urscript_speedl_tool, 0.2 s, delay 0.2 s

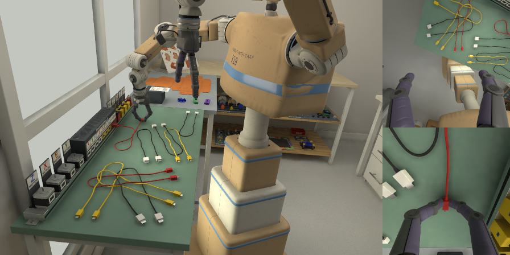R -219 565 1308, 3 98 18, -99 0 16, 5, tips 0 -12 145, 0 10 146. L -3 220 767, 0 100 0, -35 0 94, 126, tips 0 75 146, 0 -74 147. Base. Camera 583, 2 42 91, 100 -5 0

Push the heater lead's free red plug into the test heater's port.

speedl(in_tool([-0.121, -0.002, -0.123, -0.22, 0.01, -1.18]), a=5) # right
rq_move(255) # right
set_thumb([0.000, -0.051, 0.045]) # right
set_index([0.000, 0.058, 0.075]) # right
speedl(in_tool([0.000, 0.000, 0.000, 0.00, 0.00, 0.00]), a=5) # left
rq_move(0) # left
set_thumb([0.000, 0.000, 0.000]) # left
set_index([0.000, 0.000, 0.000]) # left
set_base([0.000, 0.000, 0.00])
